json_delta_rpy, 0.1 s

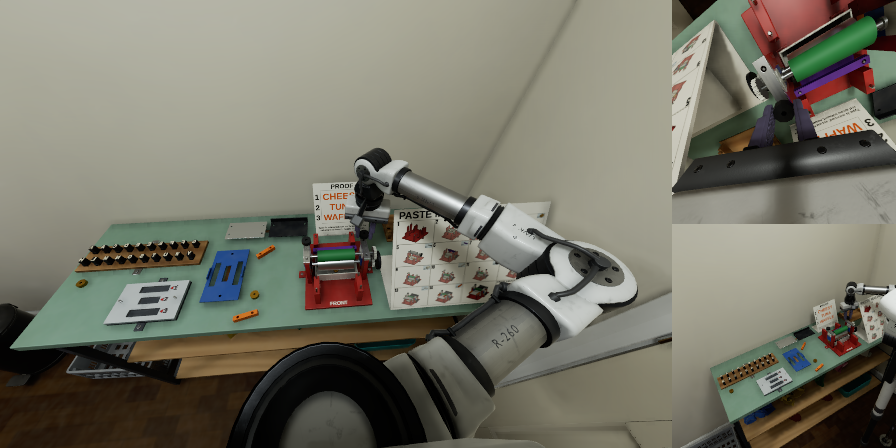R 666 -121 161, 0 -1 -100, 26 97 -1, 26. Base. Camera 250 -6 656, 68 -5 -73, -8 -100 0

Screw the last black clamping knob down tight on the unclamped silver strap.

{"arm": {"position": {"x": 0.2, "y": -0.2, "z": -1.7}, "grip": 0.16}}
